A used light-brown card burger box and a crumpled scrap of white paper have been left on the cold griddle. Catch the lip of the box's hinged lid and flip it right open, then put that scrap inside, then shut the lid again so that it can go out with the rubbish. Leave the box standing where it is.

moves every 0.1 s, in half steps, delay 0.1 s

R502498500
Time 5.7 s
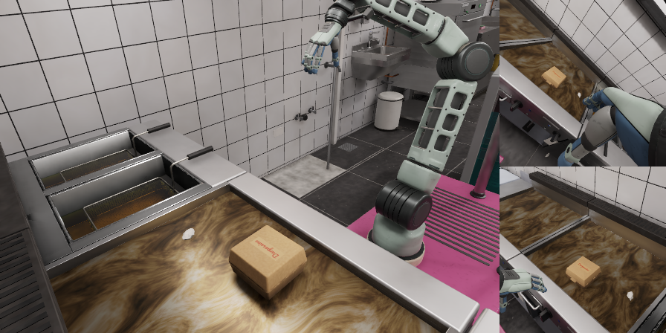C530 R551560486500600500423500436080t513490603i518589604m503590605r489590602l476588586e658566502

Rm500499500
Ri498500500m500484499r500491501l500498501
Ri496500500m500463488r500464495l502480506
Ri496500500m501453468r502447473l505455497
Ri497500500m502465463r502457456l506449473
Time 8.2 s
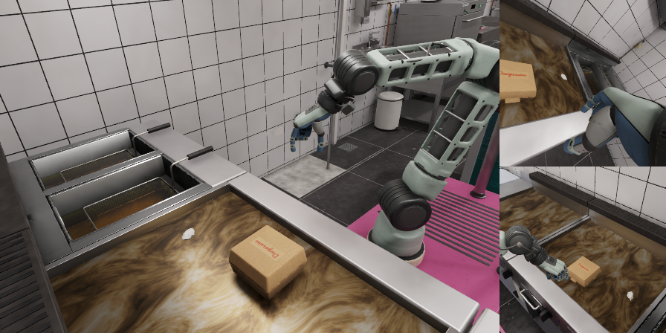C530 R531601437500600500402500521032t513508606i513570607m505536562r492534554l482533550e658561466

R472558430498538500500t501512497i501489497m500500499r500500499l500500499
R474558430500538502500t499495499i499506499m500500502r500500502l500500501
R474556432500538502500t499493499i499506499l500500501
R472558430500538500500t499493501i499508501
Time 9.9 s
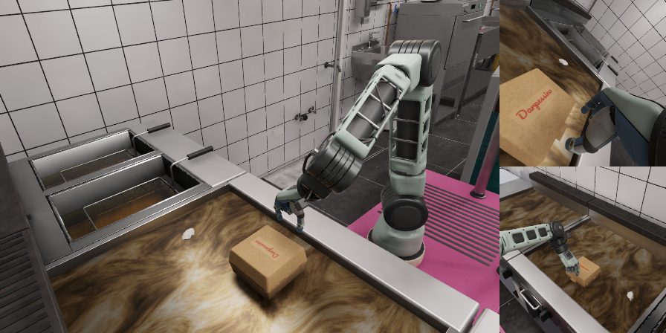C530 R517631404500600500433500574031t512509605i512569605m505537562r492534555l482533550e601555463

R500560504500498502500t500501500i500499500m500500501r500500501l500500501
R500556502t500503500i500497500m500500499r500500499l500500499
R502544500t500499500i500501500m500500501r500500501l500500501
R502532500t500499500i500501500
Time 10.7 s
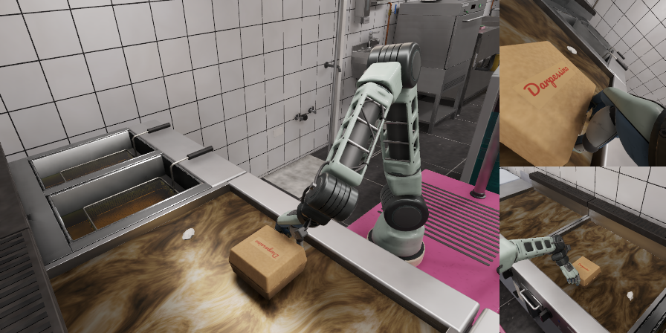C530 R517649404499600500432500573028t512511605i513568605m505537563r492534556l482533550e590557464

R502498500t500505500i500495500
hold
Rt500505500i500495500
Rt500505500i500495500
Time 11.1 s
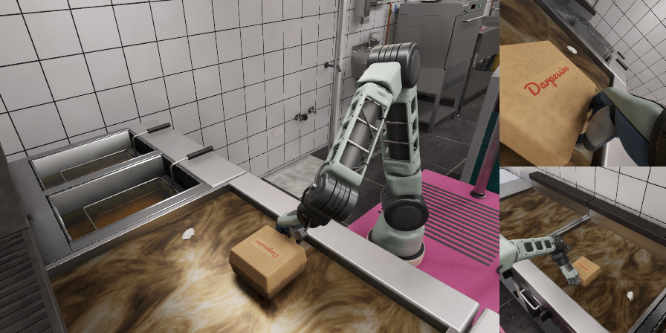C530 R517649404499600500432500573022t512515605i513564606m505537563r492534556l482533550e590557464

Rt500503499m500500499r500500499l501500499
Rt500503499i500496499m500500498r500500498l501500498
R502494500m500500499r500500499l501500500
R502484500t500500501i499500500m500500501
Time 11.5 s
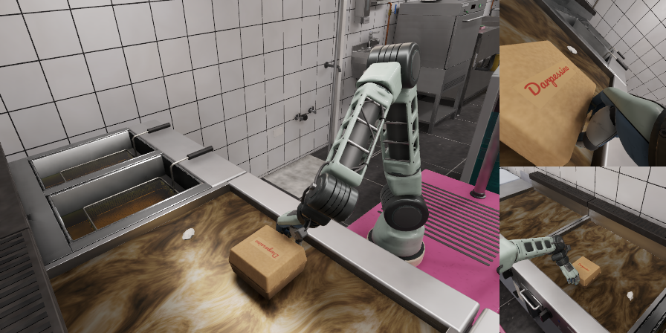C530 R517649404499600500432500573016t513519604i513559605m505537561r492534555l482533549e590557464

R502472500t500501500i500498500m500500501
R500458498m500500499r500500499l500500499
R496446496t500502500m500500498r500500498l500500498
R491440493i500498500m500500498e510498501
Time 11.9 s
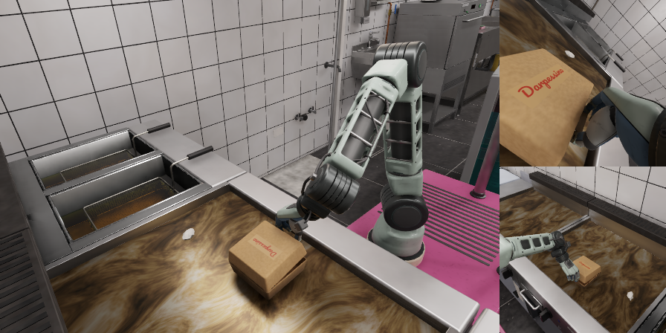C530 R517643404499600500432500573015t513519604i513558605m505536561r492534554l482533549e594556464

R487436487
R483436483
R482442481
R483456483t500501500
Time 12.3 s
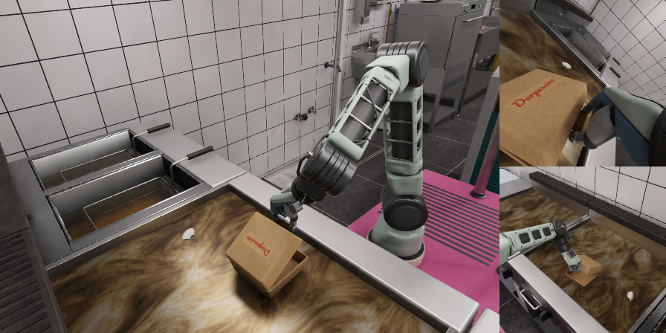C530 R513629401499600500432500573015t513520605i513558605m505536560r492534553l482533548e595556464

R485468485m500500501r500500501
R491482493500500500500i500499500l500500501
hold
Rt500500499i500499500m500500499r500500499l500500499
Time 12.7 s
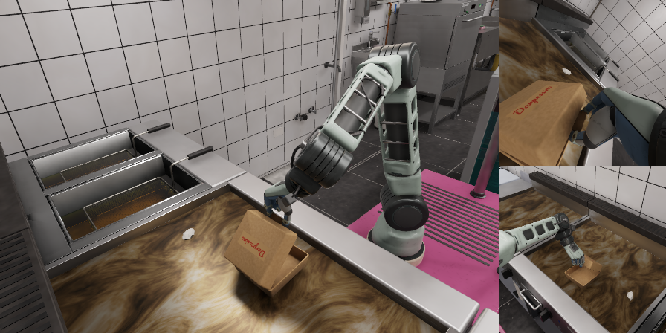C530 R510624398500600500432500573014t513520605i513557605m505536561r492534554l482533549e590557464

Rt500499500i500501500r500500499l500500499
Rt500497500i500503500
Rt500496500i500504500
R502498500t500495500i500506500m500500501r500500501l500500501
Ri500505500m500500502
Rr500500502l500500501
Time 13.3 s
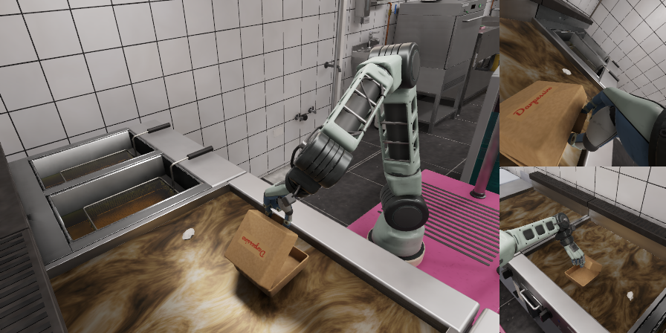C530 R510624398500600500432500573021t512515604i513563605m505536560r492534553l482533548e590557464

Rm500500502l500500501
hold
R506498503t500495500i500505500
R519502516
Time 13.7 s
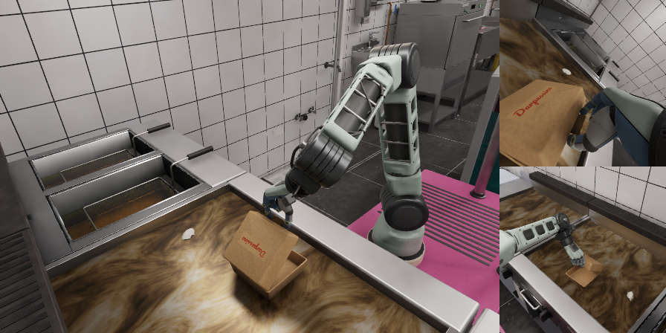C530 R510624398500600500432500573024t512514604i513565605m505536562r492534555l482533549e590557464

R533506529501500506500
R539512533506500518500t500493500i500507500
R537518529508498525500t501496500i500504500
R532520527511498529500t501491500i500508500
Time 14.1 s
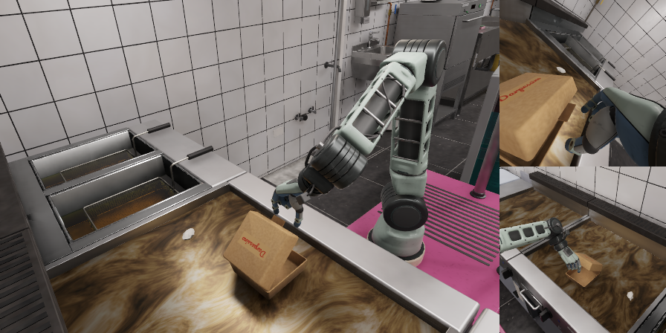C530 R516627404491600502432492573035t512507604i513572605m505536562r492534555l482533550e604554462

R528518526508498527500t500496500i500504500
R522514518506498522500t500493500i500506500e562502479
R515508513505500514500
R508502505
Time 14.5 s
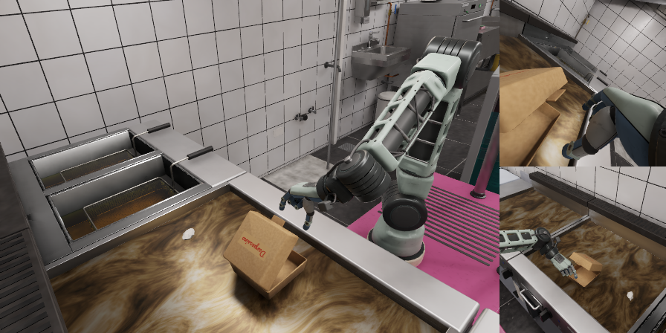C530 R521630409473596508434476571045t513500604i513579606m505536562r492534555l482533550e621554457

R504498502500500502500
hold
hold
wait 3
R502496502
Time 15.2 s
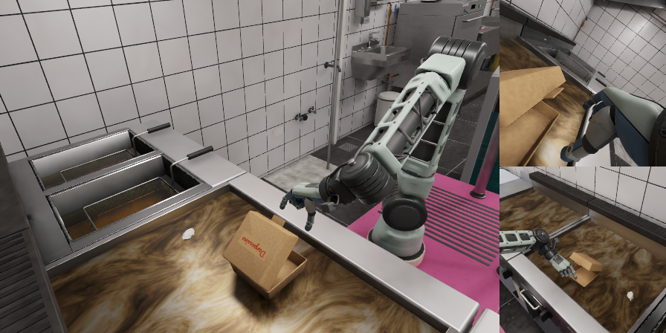C530 R521631409472596508434474571048t513497604i513581605m505536562r492534555l482533550e623554456

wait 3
Ri500501500
Rt500498500i500503500
Rt500495500i500506499
Rt500493499i500506499
Ri500505499
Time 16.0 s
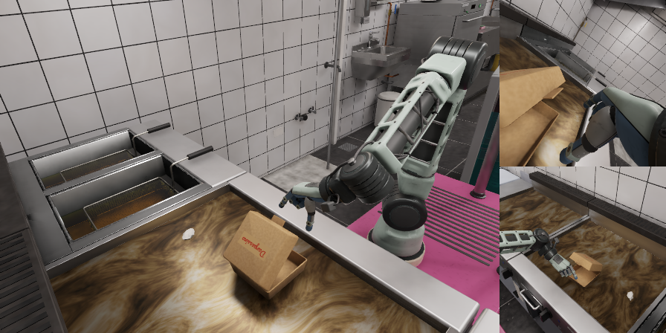C530 R521630409472596508434474571054t513494604i513585605m505536562r492534555l482533550e623554456

Rt500497499
hold
hold
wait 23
R493514493497498506500
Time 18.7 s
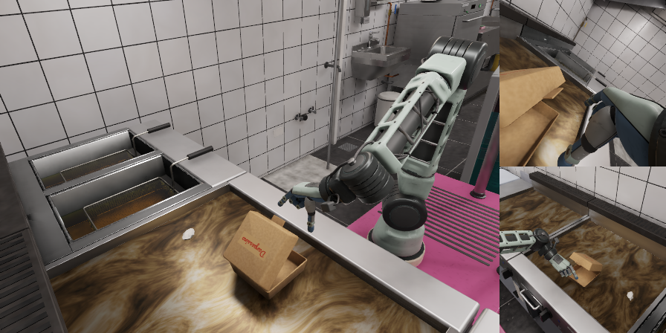C530 R521630409472596508434474571060t513489603i513589604m505536562r492534555l482533550e623554456

R481532486491496513500
R468546479486492519500
R459552471484488525500
R453554462484486527500
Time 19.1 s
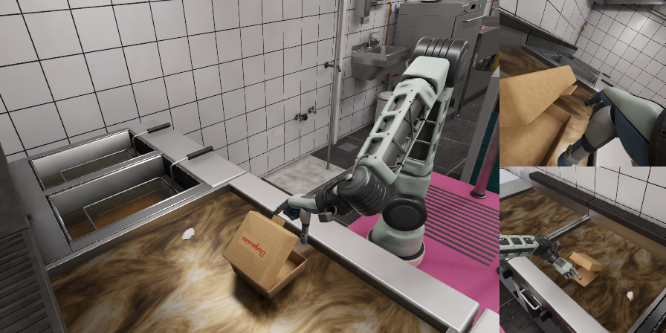C530 R516638405461592500434472570060t513489603i513589604m505536562r492534555l482533550e615554459

R448548456486486525500
R446536454490486523500
R448524456494488523500e388532502
R459514463498490518500e413528495
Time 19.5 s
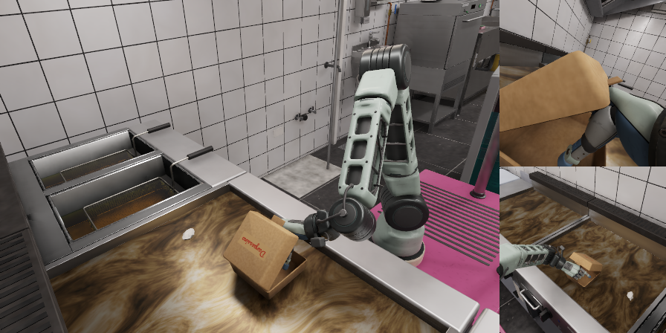C530 R504647395446583487432466565060t513489603i513589604m505536562r492534555l482533550e585558464

R470508472499492512500e443522493
R485508485
R498512496
R502508500
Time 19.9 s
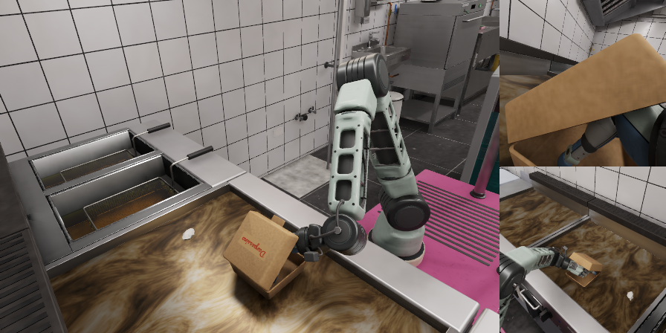C530 R498650390441579484432462563060t513490603i513589604m505536562r492534555l482533550e571563463

hold
R500506502
Rt498498499
hold
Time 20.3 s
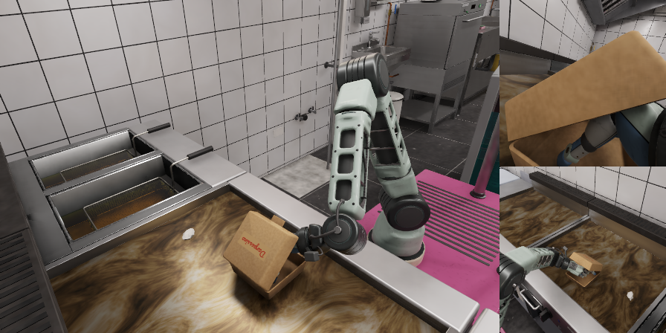C530 R498650390441579483432463563059t514490603i513589604m505536562r492534555l482533550e571563463

Rt497498499
hold
Rt496498499
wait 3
Rt495498498
hold
Rt494499498
Rt495499499
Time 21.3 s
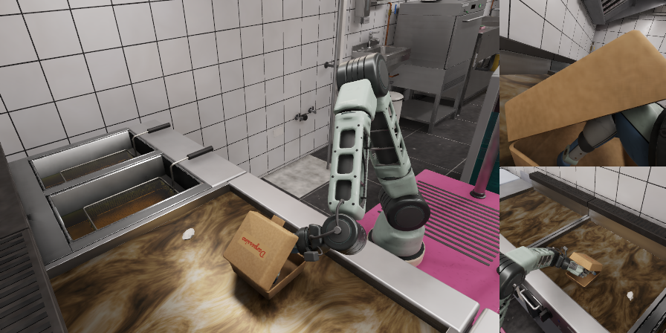C530 R498650390441579483432463563060t514490603i513589604m505536562r492534555l482533550e571563463

R502504502502500502500t494500499
R502504502t495500499
Rt494501499
R500500500508494501500t497500499
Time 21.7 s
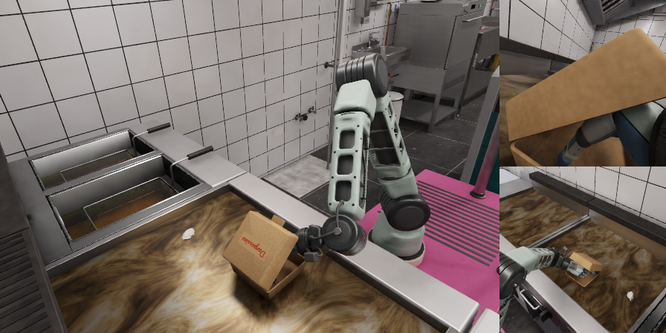C530 R498650390441579483432463563059t514491602i513589604m505536562r492534555l482533550e571563463

R498498496514488501500t495501500
R495496492520482500500t497501500
R495496488526478498500t497502500
R495496486530474497500t496503500
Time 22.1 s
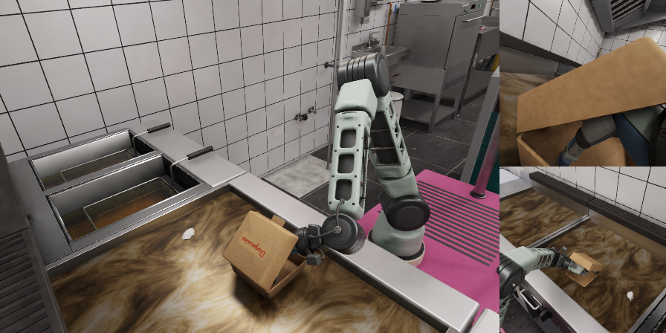C530 R497650388443581486426457551058t513491602i513589604m505536562r492534555l482533550e571563463

R495498484530474497500t497502500
R495498484528474498500t499501500
R497498484528474498500t501501500e496502504
R497500484530474497500t498501500
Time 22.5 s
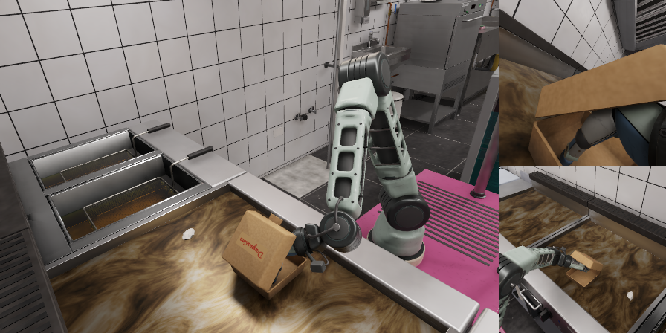C530 R496649384448585492417451526057t512493602i513589604m505536562r492534555l482533550e572562464

R497502484532476495500t498500500
R497504484532478493500t499500500
R497504484532480493500
R499506484532480493500t502499500
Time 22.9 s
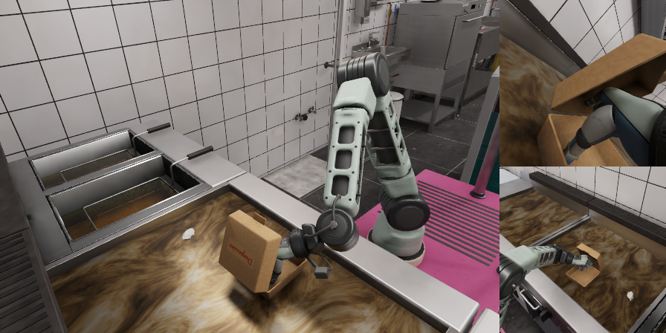C530 R495649381453588503412453501055t512495603i512589604m505536562r492534555l482533550e571563464

R499508484533478491500t498499500i501500500
R501510486531478491500t499499500
R501510486532480493500t500498500e478510496
R501510486530480493500t501498500
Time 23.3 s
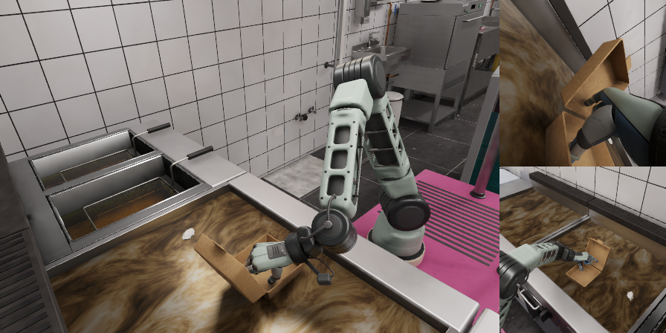C530 R495650377457589517411461477054t509495603i513589604m505536562r492534555l482533550e569564463

R501510488528480494500t503498500
R503508492522484496500t501499500
R503506494516490497500t503500500
Rt502500500
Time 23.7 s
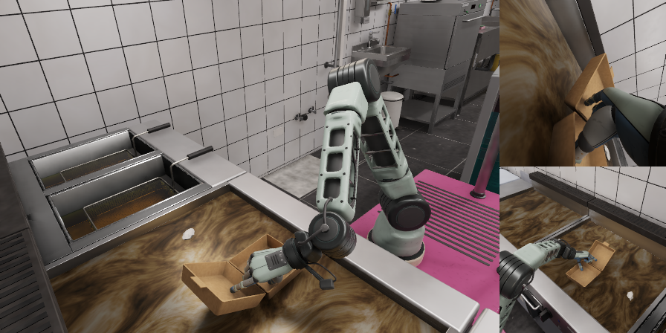C530 R495652375459587528413472459055t507494602i513589604m505536562r492534555l482533550e565566461

R502502500502498500500t502500500
R502500502t503500500
R502500502t502500500
hold
Rt503500501
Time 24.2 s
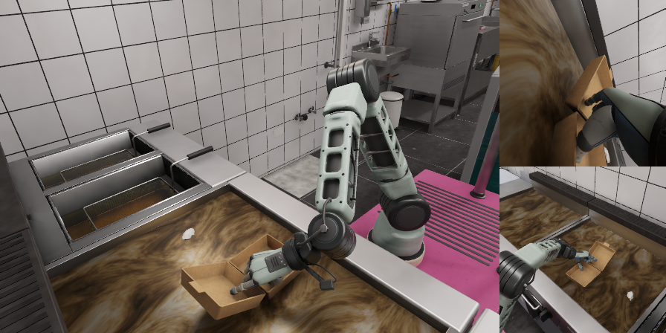C530 R495652375459586529414473457055t508494602i513589604m505536562r492534555l482533550e565566461

Rt502500501
Rt503500501i500499500
Rt502500500
hold
Rt503499500
R506484503i500499501
R509462509t503504503i500492503
R498446526496506498500t503504503
R480442544492512495500i500495501e543480530
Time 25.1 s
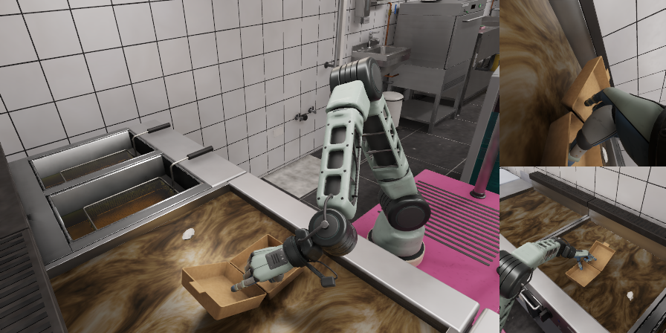C530 R496649375459586529414473457055t510494603i513587604m505536562r492534555l482533550e568564462

R459448560487520491500t502504497i500493494e531486533
R446460569483524489500t501508492i500492490e519492531
R442474573483526489500t500509487i500493487e505498530
R440480575483528487500t500509488i500494489e494502529
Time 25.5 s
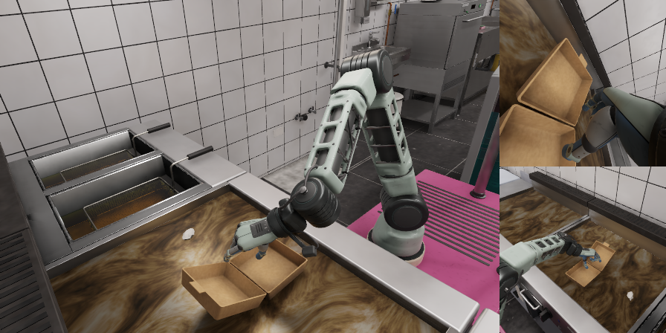C530 R488639387468591526407475472040t513502602i513574602m505536562r492534555l482533550e575561468

R440486573483528487500t500505499i500496499m500500499e486506527
R440492573483528489500t500499499i500500498m500501500e480510528
R440496575483528489500t500502499i501497499e474512530
R440496575483528489500t501514495i502487495m500500498r500500498l501500499e471514531
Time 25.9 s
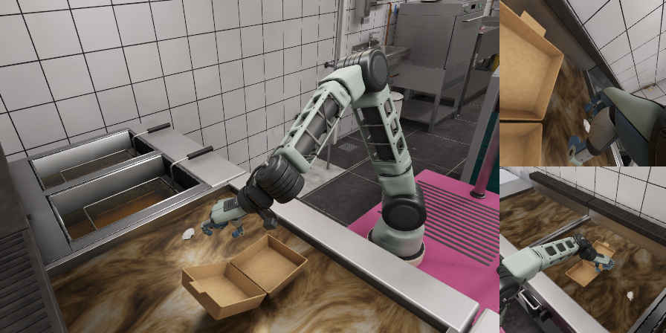C530 R475637403481596519402482495030t513510595i513569594m505536562r492534555l482533550e573562474

R442496573483526489500t500499498i500500499m500499500r500500501l501500501e469518531
R440496573483528489500t500498499i499503500m500500501r500500501e465520533
R444498571485526489500l500500501e465522531
R449498565485524491500i500502500e468520527
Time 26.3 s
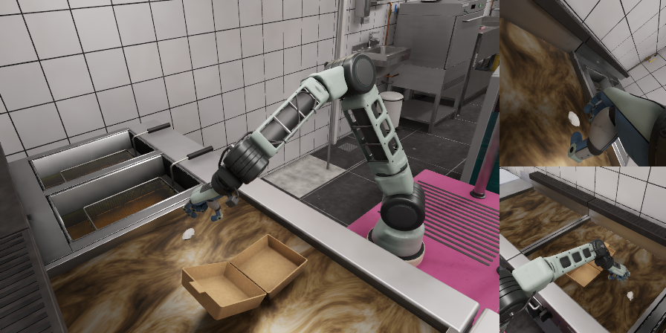C530 R461636419493599509402491517026t513512591i513566591m505536562r492533555l482533550e566566482

R460496552487520493500e474518522
R473496536492514495500
R487496517
hold
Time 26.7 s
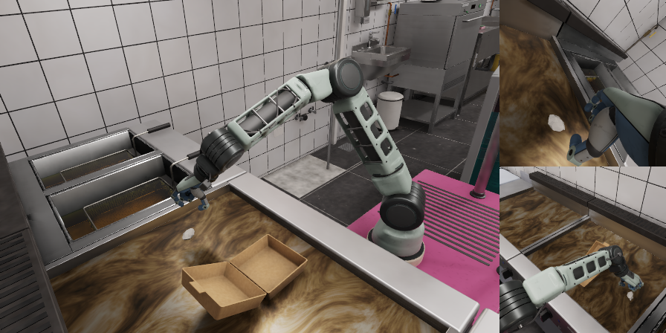C530 R452636430499600500405499532028t513511591i513568591m505537563r492534556l482533550e560570487

hold
R504496500
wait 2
R504496498
hold
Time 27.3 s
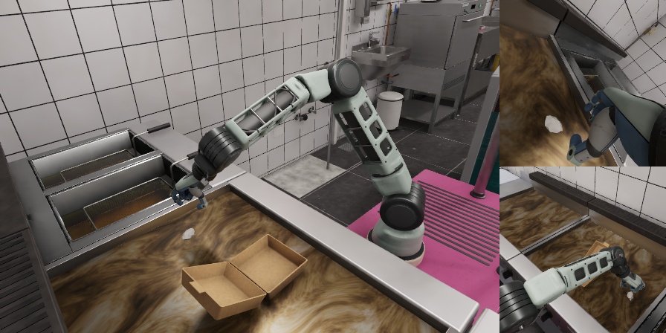C530 R452636430499600500405499533028t513511591i513568591m505537563r492534556l482533550e560570487

R504496500
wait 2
R497512494500502500500
R493530487
R489550483
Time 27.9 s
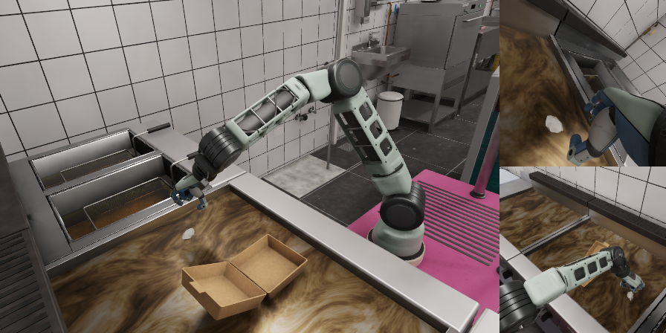C530 R452637430499600500406500533028t513511591i513568591m505537563r492534556l482533550e559570486

R487562483500502500500e459524495
R493562487e464524499
R499552494
R502538500500500500500
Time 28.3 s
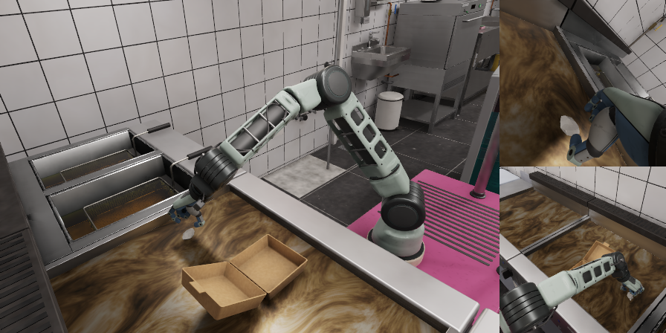C530 R449650426500600500406500534028t513511591i513568591m505537563r492534556l482533550e552575485

R502526500
R502512500
hold
hold
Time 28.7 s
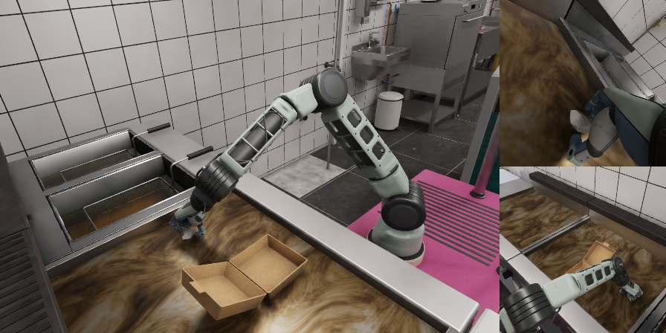C530 R449657426500600500406500534028t513511591i513568591m505537563r492534556l482533550e549576485

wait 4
R502496502
hold
hold
hold
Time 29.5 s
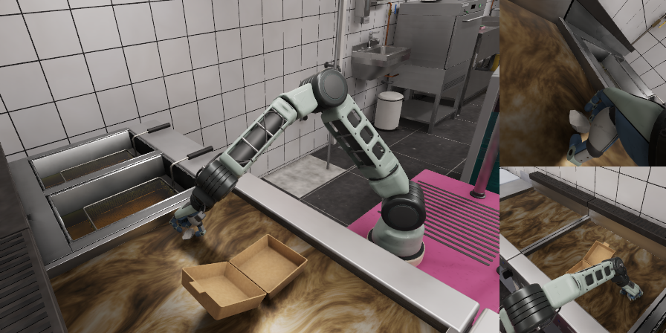C530 R449657426500600500406500534028t513511591i513568591m505537563r492534556l482533550e549576485

R502500500
R502504500
R504506500
R504504500
R502504498
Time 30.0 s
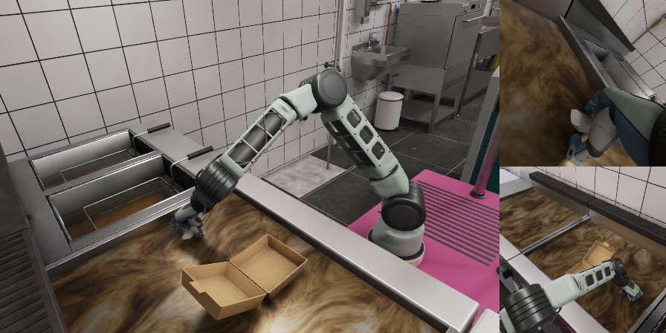C530 R449658426500600500406500534028t513511591i513568591m505537563r492534556l482533550e549577485

R502506498t499500500
R502496500
hold
Rt501499499
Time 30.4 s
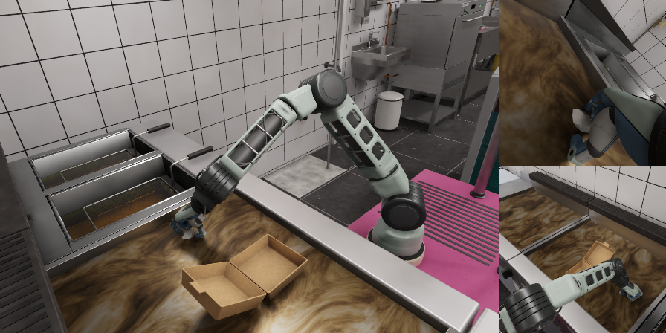C530 R449658426500600500406500534028t512511591i513568591m505537563r492534556l482533550e549577485

hold
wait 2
Rt500505500i500495500
hold
Ri500495500
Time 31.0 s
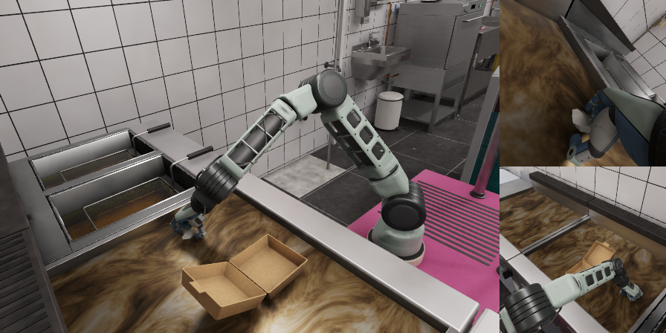C530 R449658426500600500406500534027t513512590i513567591m505537563r492534556l482533550e549577485

Ri501495500
Rt501502500i501495500
Ri501495500
Rt500496500i501495500
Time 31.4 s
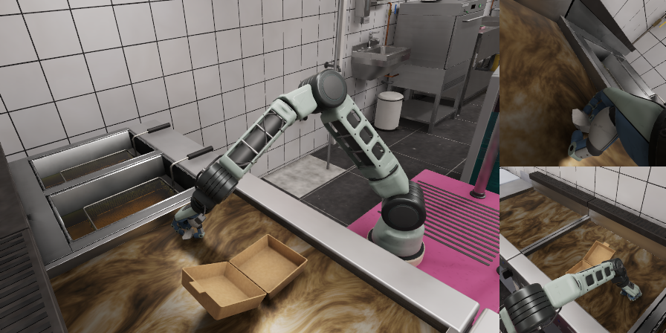C530 R449658426500600500406500534019t514516590i514560591m505537563r492534556l482533550e549577485

Rt499496500i500495500
Ri500495500
Ri500495500
Ri501495500
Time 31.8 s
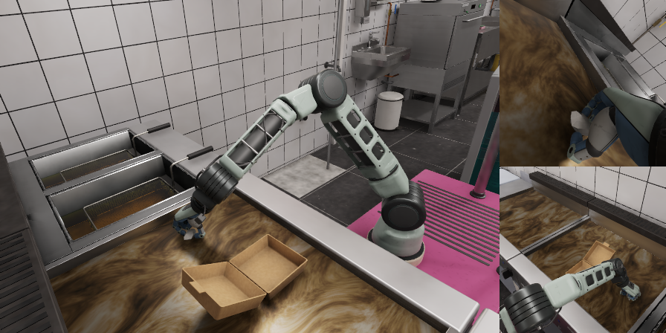C530 R449658426500600500406500534019t513513590i515554592m505537563r492534556l482533550e549577485

Rt500501500i500499500
Rt500504499i500498498m500500498r500500498l500500499
Rm500500497l500500498
Rt501504499i501496498r500500497
